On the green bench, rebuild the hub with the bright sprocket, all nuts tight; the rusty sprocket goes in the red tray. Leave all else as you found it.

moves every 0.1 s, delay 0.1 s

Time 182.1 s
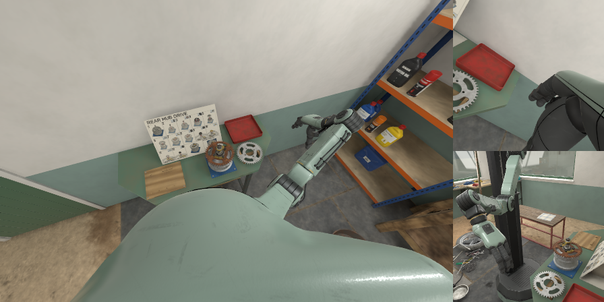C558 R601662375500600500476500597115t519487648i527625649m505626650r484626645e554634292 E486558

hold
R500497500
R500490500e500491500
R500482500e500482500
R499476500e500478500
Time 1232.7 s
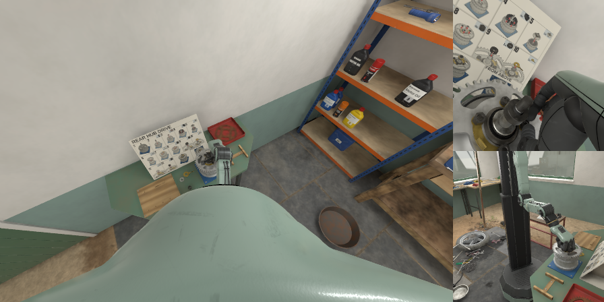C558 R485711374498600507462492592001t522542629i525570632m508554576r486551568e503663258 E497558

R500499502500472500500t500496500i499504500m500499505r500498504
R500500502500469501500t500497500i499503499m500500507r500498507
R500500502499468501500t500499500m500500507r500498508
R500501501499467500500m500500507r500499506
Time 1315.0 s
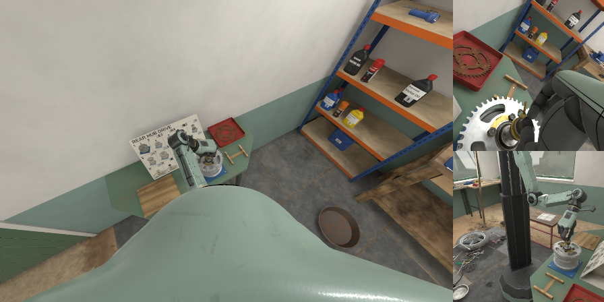C558 R477697367500600501595500530007t522537628i524573631m508554576r486551568e487657278 E497558

hold
R500500500500500500500
hold
hold
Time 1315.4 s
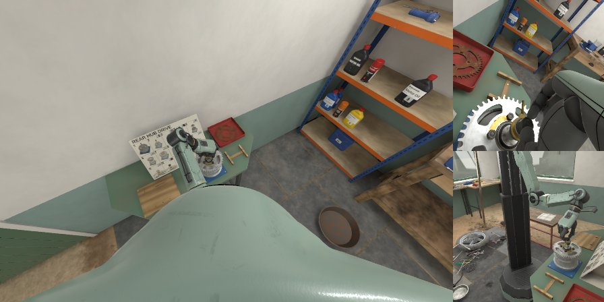C558 R477697366499600501596500528007t522538628i524573631m508554576r486551568e486657278 E497558

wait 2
R501501501t500504499i501495498
R501501502499498499500t499500500i500499500
R500502502499497499500t500499500i500501500
R500502501500494500500i500502500
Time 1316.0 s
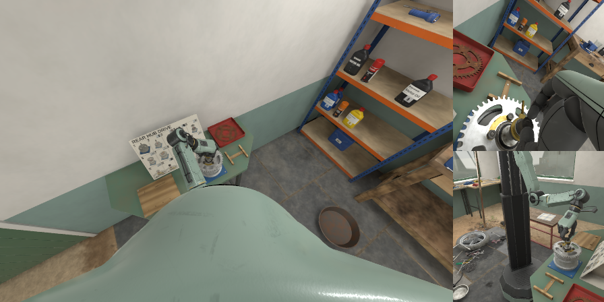C558 R477697367500600500596500530008t522537628i524573631m508554576r486551568e486657278 E497558

R501502501500480500500t501499500
R502501501500465500500t501498500i500502500
R502500500500460500500t500496500i499503500
R502500499500461500500
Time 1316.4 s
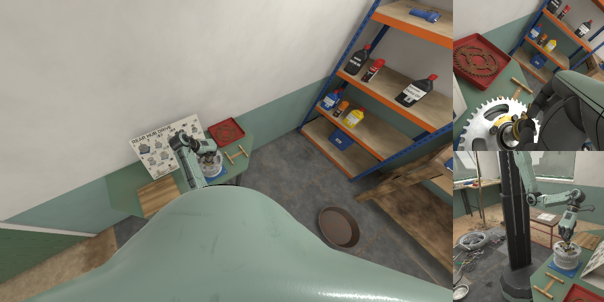C558 R478698367500600499579500562011t523535628i524575631m508554576r486551568e492661267 E497558

R501500501501462501500t500497500
R500500502501464501500t500500501i500502500m500499504r500499503
R500499501501466500500t500502501m500500507r500499506
R500499501501468500500t500502500m500500507r500497508
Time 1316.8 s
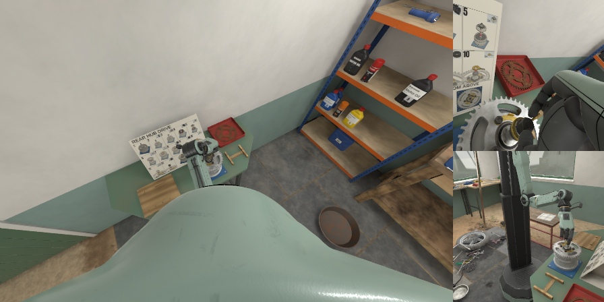C558 R478698367500600499534501594015t522532629i523578631m508553579r486550570e498663258 E497558

R500500500501469501500m500500507r500499507
R500500501500469501500m500499506r500499505
R500500501500469501500m500499505r500500503
R500500501500469501500
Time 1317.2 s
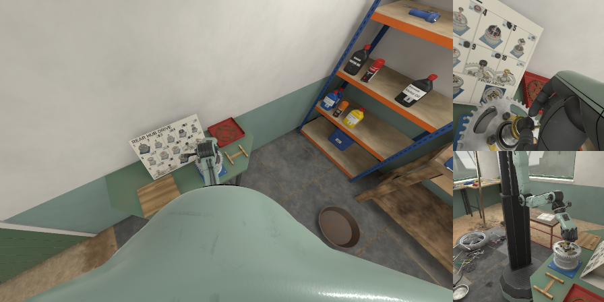C558 R477698368500600500486500599013t522534628i523579631m508553588r486548578e501663258 E497558

R500500501500469500500
R500499501500469500500
R499500501500468500500
R499500501500465501500
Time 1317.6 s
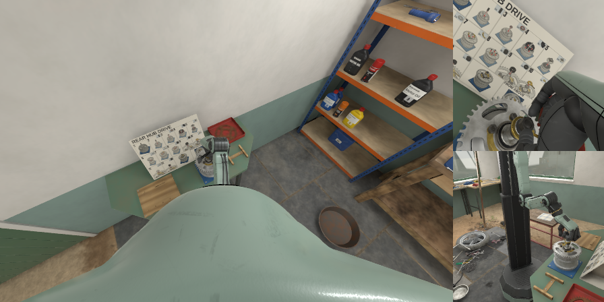C558 R477698368501600500442500581013t522534628i523579631m508552589r486548579e502662265 E497558

R500500500499463501500
R500500500499461500500
R499500500499459500500
R499500500499457500500
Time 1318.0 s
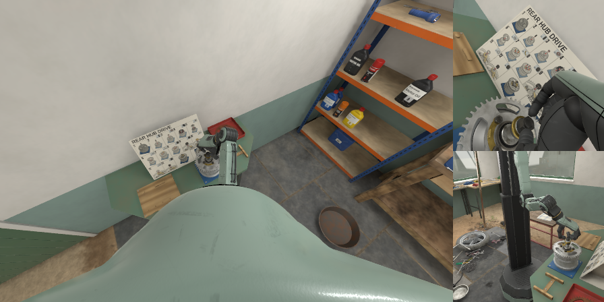C558 R477698368500600501407500536013t522534628i523579631m508552589r486548579e504657280 E497558

R499500500499455500500
R498499500499457500500
R499499500499473500500
hold
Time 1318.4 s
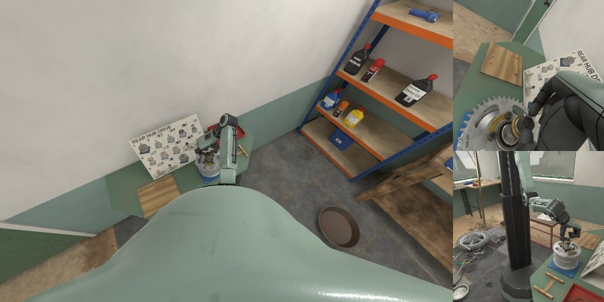C558 R476698368499600501403499474013t522534628i523579631m508552589r486548579e504649296 E497558

R500500499500499499500
hold
Rt500501500i500498499
R500500500500501500500t500505500i501494499
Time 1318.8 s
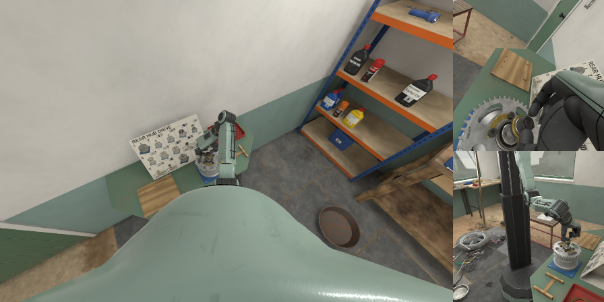C558 R476698368500600500404500471013t522534628i523579631m508552589r486548579e503649297 E497558

R500500500500502500500
R500500500500502500500i501495500
R500500500500503500500t500499500i500501500
R500500500500505500500t500500499i500497499m500500499
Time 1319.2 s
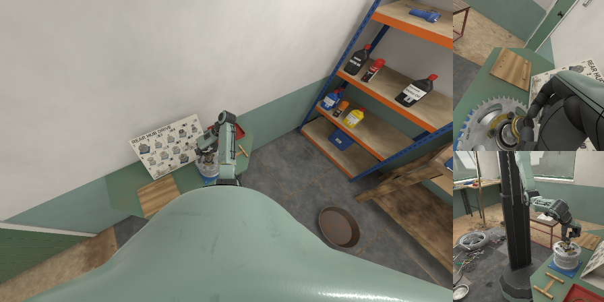C558 R476698368500600500404500473007t522538629i524575631m508552589r486548579e504650296 E497558

R500501500500509500500t500503498i500495498m500500496r500500497
R501501500500523500500t500501499i500497499r500500496
R502500500500537500500t501503499i501495498m500500496
R502501499500543500500t501504499m500500496r500500497
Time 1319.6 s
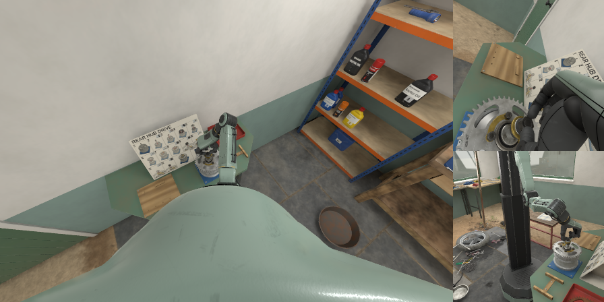C558 R476698368500600500400500499007t522537628i524574630m508552586r486548576e504655286 E497558

R502501499500543500500i501494498m500500496r500501497
R502501499500541500500t501505499m500500497r500501497
R501501499501539500500t501506498i501493497m500501497r500501497
R501501499501537500500i501492497m500501497r500501497
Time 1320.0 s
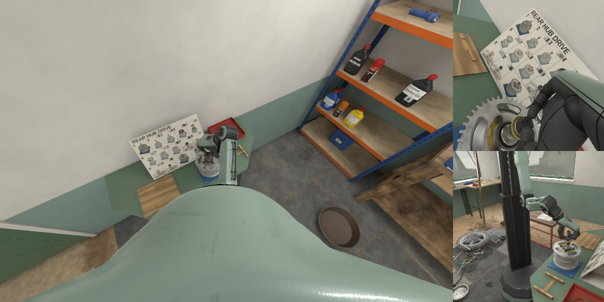C558 R477698368500600499419501559007t523537628i524574631m508553581r486549572e503661270 E497558

R501501499501535500500t500507497
R501501499500533500500t501508497i502491496m500500498r500501498
R501501499500532500500
R500501499501531499500i502490495m500500498r500501498
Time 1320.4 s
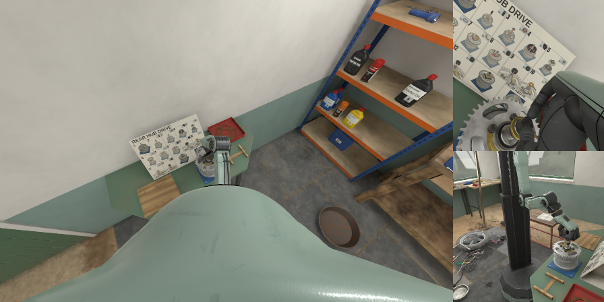C558 R478697368500600499459500591007t523537628i524573631m508553578r486551569e501663259 E497558

R500501499501531499500
R500501499500531500500
R500501499500531500500
R499501499500531499500
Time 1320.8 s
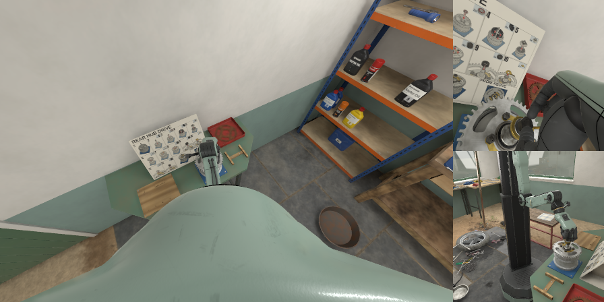C558 R478697368499600500505500600007t523537628i524573631m508553576r486551568e500663257 E497558

R499501500500532499500
R499502500500533500500
R499502500500535500500
R499502500499537499500
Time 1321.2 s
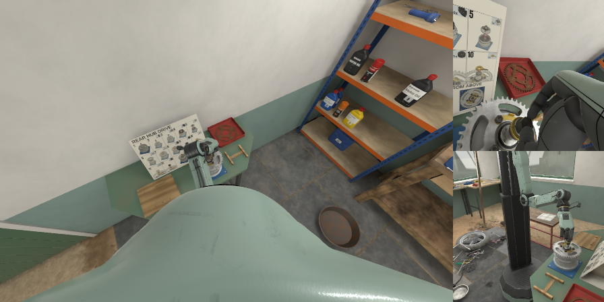C558 R478698367499600500552500585007t523537628i524573631m508553576r486551568e495662263 E497558

R499502500499540499500
R499502500499542499500
R499501501499539499500
R499501501499524499500
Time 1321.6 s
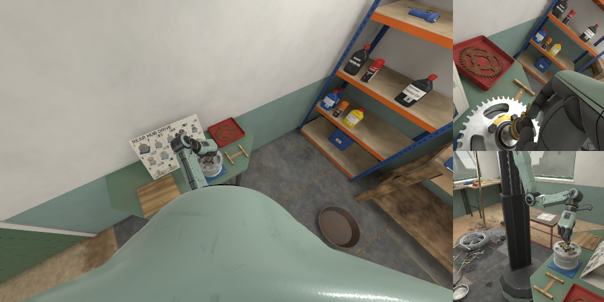C558 R478698367500600500591500540007t523537628i524573631m508553576r486551568e487658276 E497558

hold
hold
R500500500500500500500
hold
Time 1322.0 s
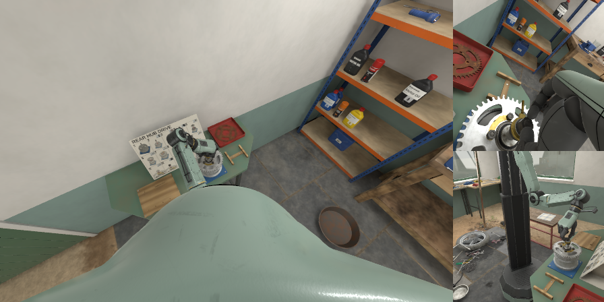C558 R477698367500600500596500527007t523537628i524573631m508553576r486551568e486657278 E497558

hold
hold
hold
R500501501500499500500t500505499i501495498
R500501502500498500500t500501500i500499500
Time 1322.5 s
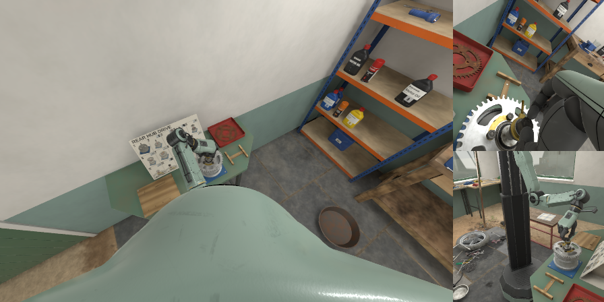C558 R477697366500600500596500528007t523537628i524573631m508553576r486551568e486657278 E497558

R500502502500497500500t500499500i500501500
R501502501499494500500
R501502501499480500500t501498500i500502500
R501501501500465500500i500502500
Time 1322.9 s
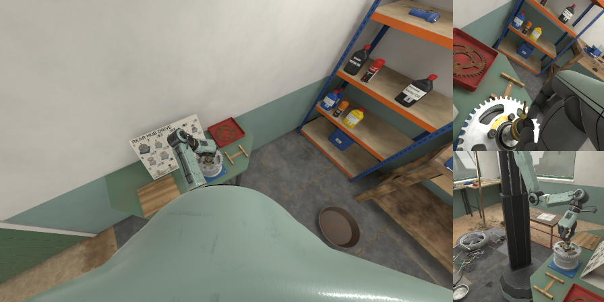C558 R477698367500600499591500543009t523536628i524574631m508553576r486551568e488658274 E497558

R502500500501460500500t500496500i499503500
R502499500501461500500t500496500
R501500500500462500500
R500500501500464501500t500500501i500502500m500499503r500499503
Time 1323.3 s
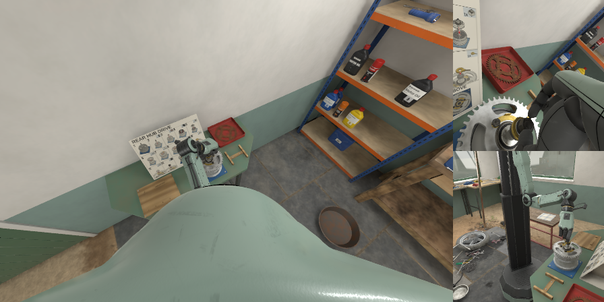C558 R478698367501600499551501586015t523531628i523577631m508553576r486551568e496662262 E497558

R500500502501466501500t500502501m500500507r500499506
R500500501501468500500t500503500m500498509r500497508
R501499500501469500500m500500507r500498507
R501499501501469501500m500500506r500499505
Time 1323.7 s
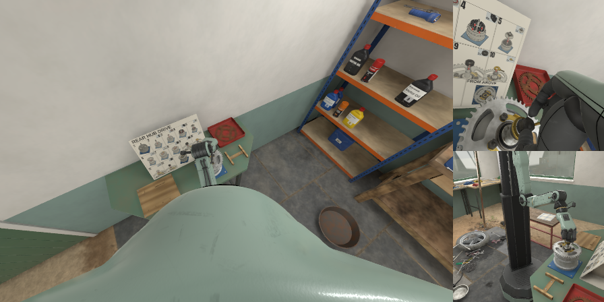C558 R478698368501600500504500600012t523534629i523579631m508552586r486548576e500663257 E497558

R500500501500469501500r500500503
R499500501500469501500r500500502
R499500501500469501500t499500500
R500500501500469500500
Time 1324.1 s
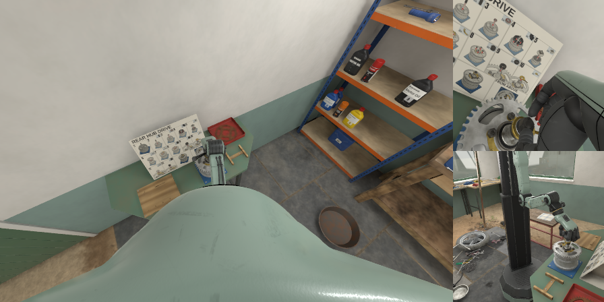C558 R477698368500600500457500590012t523534628i523579631m508552589r486548579e502663260 E497558

R500500501500468500500
R500500501500465500500
R500500501499463500500
R499500500499461500500
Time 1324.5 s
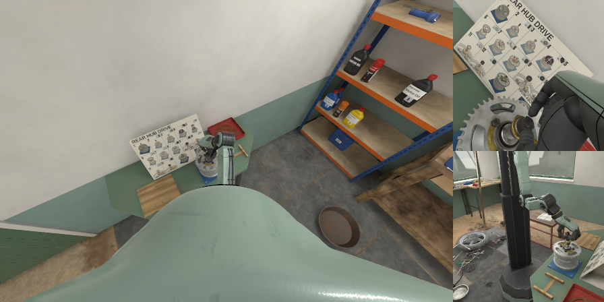C558 R477698368501600501417500556012t522534628i523579631m508552589r486548580e503660271 E497558

R499500500499459500500
R499500500499457500500
R499499500499455500500
R499499500499457500500
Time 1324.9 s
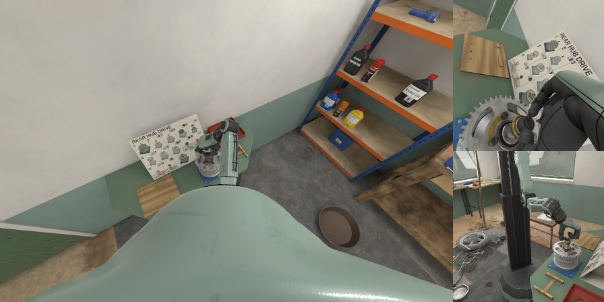C558 R476698368500600501400500494012t522534628i523579631m508552589r486548580e504653290 E497558

R499499500499473500500
hold
hold
hold
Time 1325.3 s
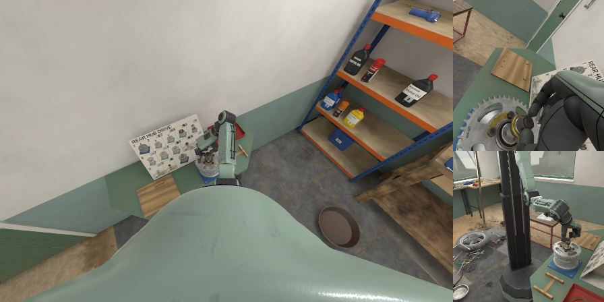C558 R476698368500600501404500471012t522534628i523579631m508552589r486548580e504649296 E497558

hold
hold
Rt500503500i500496499
R500500500500502500500t500505500i500494499
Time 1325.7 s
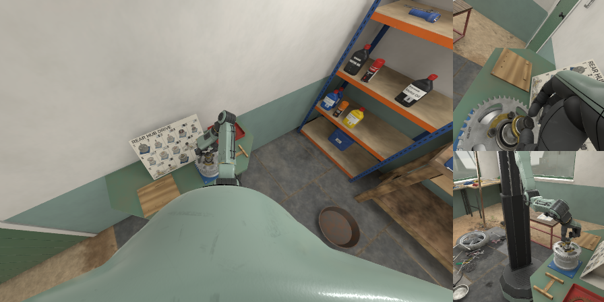C558 R476698368500600500404500471011t522535628i523578631m508552589r486548580e503649296 E497558

R500500499500503500500
R500500499500503500500i500500501
R500500500500504500500t500498499i500499499
R500501500500508500500t501500498i501496498m500500498r500500498
